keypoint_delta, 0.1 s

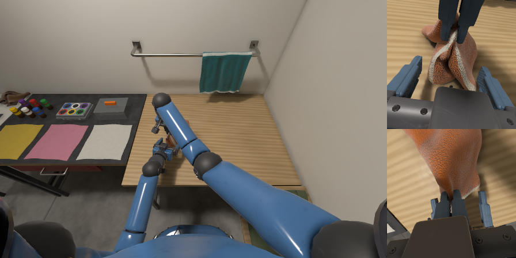R -126 645 489, 2 100 7, 97 0 -24, 8. L -126 701 456, 21 42 88, 97 0 -24, 94. Base. Head 0 52. Camera 1416, 0 79 62, 100 0 0

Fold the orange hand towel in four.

R500500500504500499496500501 L503500513500501500500501500 B500500500 E500500
